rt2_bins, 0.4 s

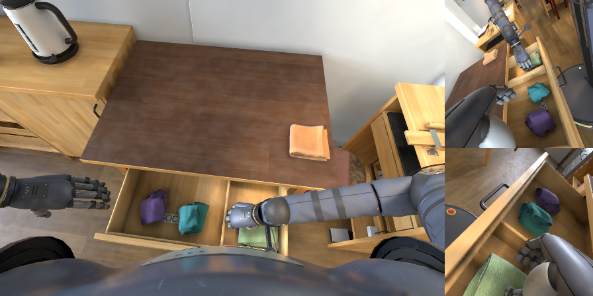R 227 -72 722, -2 -16 -99, 13 98 -16, 42, tips 15 18 124, 21 76 125, 4 76 125, -13 76 122, -28 78 109. L 230 350 963, 0 0 -100, -18 98 0, 96, tips 15 22 118, 21 -115 119, 4 -115 120, -12 -116 116, -28 -113 96. Base. Head 0 62. Camera 114 0 1496, 47 0 -88, 0 -100 0

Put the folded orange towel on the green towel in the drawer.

0 129 131 147 127 129 128 142 128 128 128 128 128 128 128 128 128 128 128 128 128 128 128 128 128 128 128 128 128 0 128 128 128 128 128 128 128 128 128 128 128 128 128 128 128 128 128 128 128 128
